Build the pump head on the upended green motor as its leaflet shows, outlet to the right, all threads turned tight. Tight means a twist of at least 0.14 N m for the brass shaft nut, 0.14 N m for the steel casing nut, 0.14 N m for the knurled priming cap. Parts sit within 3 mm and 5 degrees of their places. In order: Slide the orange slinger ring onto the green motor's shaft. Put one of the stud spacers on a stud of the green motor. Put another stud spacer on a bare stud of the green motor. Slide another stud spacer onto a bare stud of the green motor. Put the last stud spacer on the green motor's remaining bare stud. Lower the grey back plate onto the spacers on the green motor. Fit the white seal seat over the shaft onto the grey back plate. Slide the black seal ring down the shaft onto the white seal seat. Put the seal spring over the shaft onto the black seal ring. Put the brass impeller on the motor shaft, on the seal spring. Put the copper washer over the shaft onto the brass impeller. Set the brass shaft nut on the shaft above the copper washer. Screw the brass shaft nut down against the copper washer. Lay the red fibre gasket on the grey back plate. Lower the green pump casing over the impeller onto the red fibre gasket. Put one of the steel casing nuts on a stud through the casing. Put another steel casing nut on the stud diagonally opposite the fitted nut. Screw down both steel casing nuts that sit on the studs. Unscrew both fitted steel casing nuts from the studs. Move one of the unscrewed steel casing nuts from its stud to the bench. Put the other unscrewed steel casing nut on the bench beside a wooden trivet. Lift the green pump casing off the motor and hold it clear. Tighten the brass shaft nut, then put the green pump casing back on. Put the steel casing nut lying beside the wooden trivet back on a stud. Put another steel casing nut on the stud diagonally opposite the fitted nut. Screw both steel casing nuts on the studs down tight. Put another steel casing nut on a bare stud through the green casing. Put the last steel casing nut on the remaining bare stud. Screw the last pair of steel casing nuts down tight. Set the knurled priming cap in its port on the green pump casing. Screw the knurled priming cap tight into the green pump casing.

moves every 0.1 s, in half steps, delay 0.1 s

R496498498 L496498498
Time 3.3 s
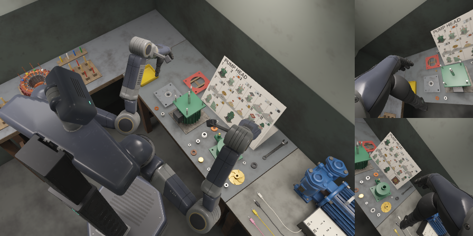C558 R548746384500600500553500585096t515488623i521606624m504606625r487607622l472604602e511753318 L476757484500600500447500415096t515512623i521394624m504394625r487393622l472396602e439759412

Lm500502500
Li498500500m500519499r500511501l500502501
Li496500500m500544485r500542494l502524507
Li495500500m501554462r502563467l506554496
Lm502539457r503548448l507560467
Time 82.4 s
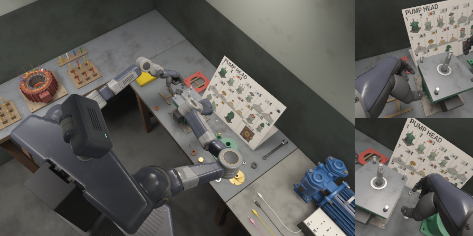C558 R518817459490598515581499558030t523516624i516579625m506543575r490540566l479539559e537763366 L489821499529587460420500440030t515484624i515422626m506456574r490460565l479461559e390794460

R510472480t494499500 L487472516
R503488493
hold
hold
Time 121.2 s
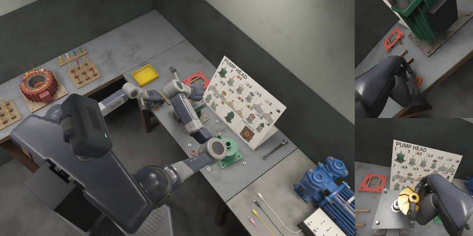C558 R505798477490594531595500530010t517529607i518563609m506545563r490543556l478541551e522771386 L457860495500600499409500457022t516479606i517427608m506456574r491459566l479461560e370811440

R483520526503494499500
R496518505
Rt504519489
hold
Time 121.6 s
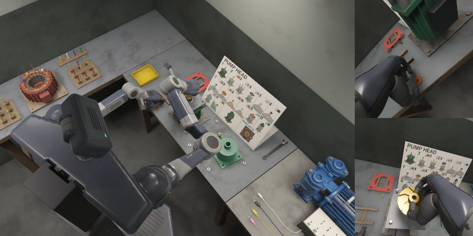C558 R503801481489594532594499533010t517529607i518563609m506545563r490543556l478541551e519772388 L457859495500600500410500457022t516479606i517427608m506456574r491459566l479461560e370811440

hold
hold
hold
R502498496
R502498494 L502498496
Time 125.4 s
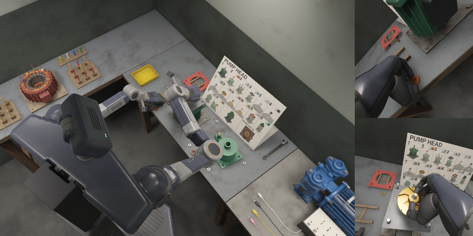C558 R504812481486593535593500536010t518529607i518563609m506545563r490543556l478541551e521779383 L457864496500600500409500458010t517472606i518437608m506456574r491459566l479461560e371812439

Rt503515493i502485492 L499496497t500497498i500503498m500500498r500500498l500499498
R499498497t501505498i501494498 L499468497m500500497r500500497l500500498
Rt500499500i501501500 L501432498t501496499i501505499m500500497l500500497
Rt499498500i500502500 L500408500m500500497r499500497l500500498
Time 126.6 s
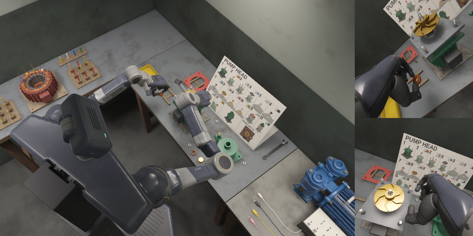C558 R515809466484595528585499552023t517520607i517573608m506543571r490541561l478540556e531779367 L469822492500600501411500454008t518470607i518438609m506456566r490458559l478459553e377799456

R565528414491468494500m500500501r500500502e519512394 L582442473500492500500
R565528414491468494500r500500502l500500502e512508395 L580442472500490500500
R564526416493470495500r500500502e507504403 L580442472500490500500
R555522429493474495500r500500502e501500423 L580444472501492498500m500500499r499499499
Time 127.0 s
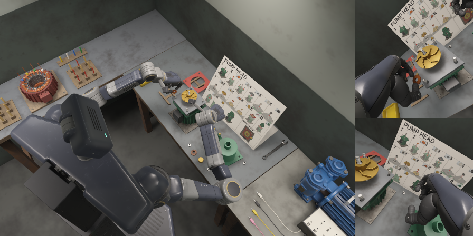C558 R530816448483597518571499571023t517520607i517573608m506543574r490541564l478540558e536782343 L487809487499600500415500448009t518470607i518438609m506455564r490457557l478459551e393789463

R541516446495480496500l501500501e498498445 L573452474501492498500
R521510470 L548482483
L522514494500498500500
R496498500498500499500 L504518500
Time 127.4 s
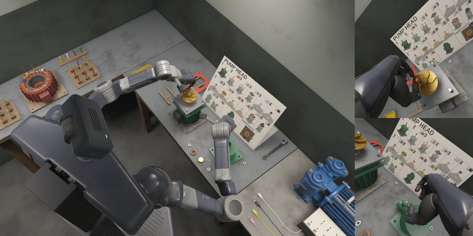C558 R540820436483598513560500580023t517520607i517573608m506543574r490541566l479540559e536783330 L502800481500600500418500443009t518470607i518438609m506455563r489457556l478459551e408780464

L498506499
L496498498501500498500
hold
hold
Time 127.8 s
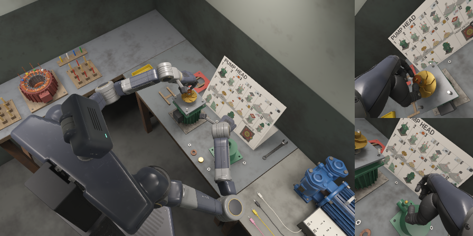C558 R540820436483598512560500580023t517520607i517573608m506543574r490541566l479540559e536782330 L503803481500600500418500443009t518470607i518438609m506455563r489457556l478459551e408781464

hold
R497498501 L496500500
hold
R496498500
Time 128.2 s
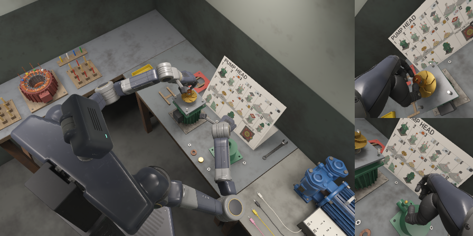C558 R540820436483598512560500580023t517520607i517573608m506543574r490541566l479540559e536782330 L503803482500600500418500443009t518470607i518438609m506455563r489457556l478459551e408781464

hold
hold
hold
L497500503506500500500
L498500506510500502500
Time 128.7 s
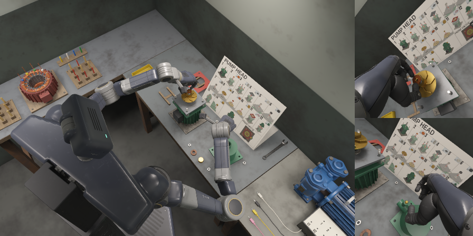C558 R539820436483598512560500580023t517520607i517573608m506543574r490541566l479540559e536782330 L503803482500600501418501443009t518470607i518438609m506455563r489457556l478459551e408781464

L497500503508500501500
L497504501
L497510501
L498516499
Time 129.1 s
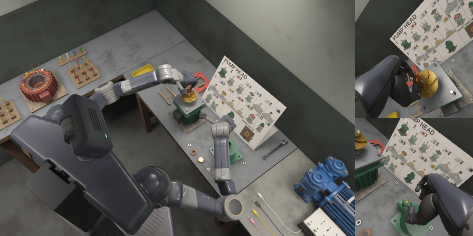C558 R539820436483598512560500580023t517520607i517573608m506543574r490541566l479540559e536782330 L503804483499600506418503443009t518470607i518438609m506455563r489457556l478459551e408782464

L496522498
L496524498
L498514499
L498504499
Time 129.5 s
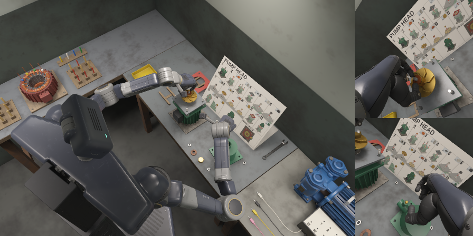C558 R539820436483598512560500580023t517520607i517573608m506543574r490541566l479540559e536782330 L503808483499600506418502443009t518470607i518438609m506455563r489457556l478459551e407784463

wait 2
Lt500495498i501506497
Lt501500500i500501500
Lt500502500i500498500
Lt500503501i500497500
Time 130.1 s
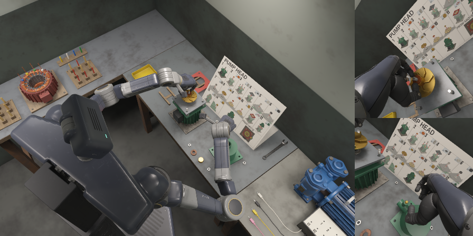C558 R539820436483598512560500580023t517520607i517573608m506543574r490541566l479540559e536782330 L503809483499600506418503443009t518470607i518438609m506455563r489457556l478459551e407784463

Lt499505500i499495500
Lt499508500i499490499m500501505r500502503l500500502
Lt499505499i499492499m500502507r500501503l501502505
Lm500501507r500502506l501501504
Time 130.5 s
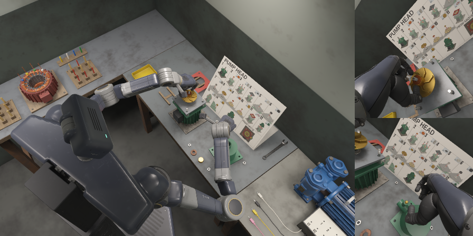C558 R539820436483598512560500580023t517520607i517573608m506543574r490541566l479540559e536782330 L503809483499600506418503443020t517478607i517430608m506456566r490458558l478459552e407784463

Lm500500505r500501503
Lm500500504r500500502l500500502
Li500501500r500500502
Ll500500502
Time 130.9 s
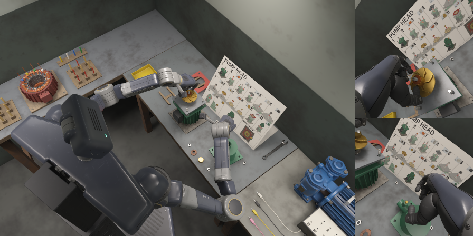C558 R539820436483598512560500580023t517520607i517573608m506543574r490541566l479540559e536782330 L503809483499600506418503443022t517479607i516427608m506457573r490459562l478460556e407784463

L487486506r500500502
L470462520r500500502l501500502
L449442535
L433436548r500501501e458476524
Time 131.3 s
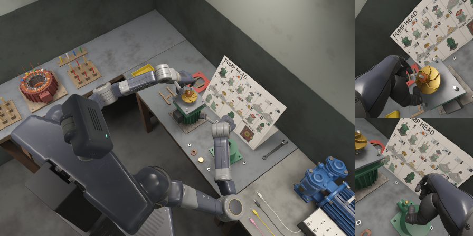C558 R540820436483598512560500580023t517520607i517573608m506543574r490541566l479540559e536782330 L499803486499600506418503443021t517479607i517428608m506457574r490459565l478460559e405783464

L430440549l500501501e456474523
L440452542r500501501
L461468527
L483486510
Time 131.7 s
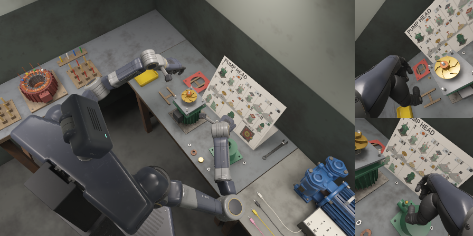C558 R539819436483598512560500580023t517520607i517573608m506543574r490541566l479540559e536782330 L486792496500600506418503443021t516478607i517428608m506457574r490460566l478461560e396779468

L496496500
hold
hold
B501502498
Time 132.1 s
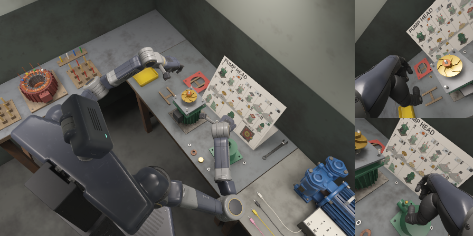C558 R539820436483598512560500580023t517520607i517573608m506543574r490541566l479540559e536782330 L485791496499600506418503443021t516478607i517428608m506457574r490460566l478461560e395778468

B503508493
B506516486
B509525479
B512534472
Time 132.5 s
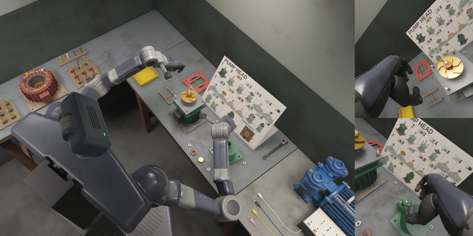C558 R539820436483598513562500578023t517520607i517573608m506543574r490541566l479540559e534782331 L487791498499600506416503446021t516478607i517428608m506457574r490460566l478461560e396778472

B515541465
B518547460
B521553455
B523558451
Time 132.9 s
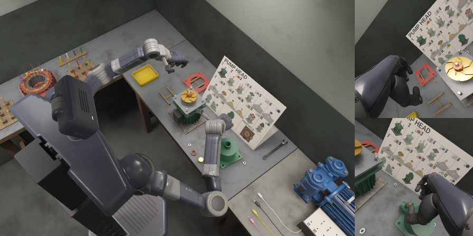C558 R537819439485598514570500571023t517520607i517573608m506543574r490541566l479540559e521782335 L491791506500600506411503455021t516478607i517428608m506457574r490460566l478461560e398778489

B524561447
B525563446
B526564445
B526564445
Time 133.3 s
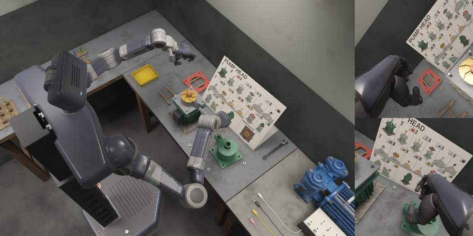C558 R535819444488598516581500559023t517520607i517573608m506543574r490541566l479540559e503782342 L500791517501600506405503470021t516478607i517428608m506457574r490460566l478461560e406778514

B525563445
B524560447
B523557451
B521552455
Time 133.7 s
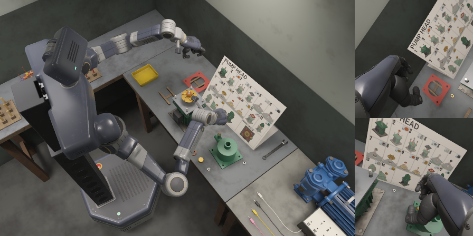C558 R534819448490598518589500545023t517520607i517573608m506543574r490541566l479540559e485782354 L512791527502600505401503486021t516478607i517428608m506457574r490460566l478461560e418778539

B518547460
B515540465
B512533472
B510525478
